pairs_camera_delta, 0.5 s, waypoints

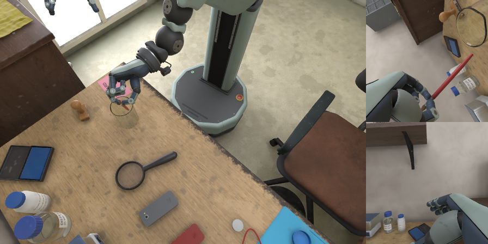R -270 -283 516, 19 98 9, -88 21 -42, 81, tips 13 -10 103, 18 89 104, 3 90 105, -11 90 102. L -154 -40 509, -14 99 -6, 99 14 6, 0, tips 15 -31 90, 16 -45 91, 6 -37 52, -8 -37 47. Camera 652, 0 -44 -90

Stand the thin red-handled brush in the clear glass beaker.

R: position x=+0 y=+0 z=+0 | L: position x=-49 y=-33 z=+11 rotation rx=-10.7 ry=+6.1 rz=+6.0 grip=+1 thumb thumb_x=+0 thumb_y=-3 thumb_z=-2 index index_x=+1 index_y=+5 index_z=-3 middle middle_x=+0 middle_y=+0 middle_z=+0 ring ring_x=+0 ring_y=+0 ring_z=+0
